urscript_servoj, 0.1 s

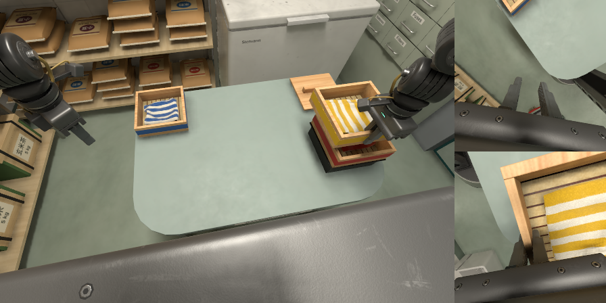R joints 108 75 -119 124 -78 -2 48, 366 -466 183, 0 0 -100, 100 0 0, 10. L joints 115 41 -117 121 -71 11 118, 460 280 260, 0 -1 -100, -76 -64 0, 31. Torso joints 809. Camera 115 -13 687, 48 -9 -87, -18 -98 0
servoj([1.8893, 1.3012, -2.0778, 2.1642, -1.3588, -0.0352, 0.8422]) # right
rq_move(232) # right
servoj([2.0087, 0.7095, -2.0449, 2.1061, -1.2398, 0.1914, 2.0521]) # left
rq_move(183) # left
set_torso([0.809])

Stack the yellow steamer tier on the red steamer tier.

servoj([1.8968, 1.3599, -2.0758, 2.1714, -1.3760, -0.0487, 0.7951]) # right
rq_move(255) # right
servoj([2.0086, 0.7105, -2.0454, 2.1064, -1.2397, 0.1906, 2.0512]) # left
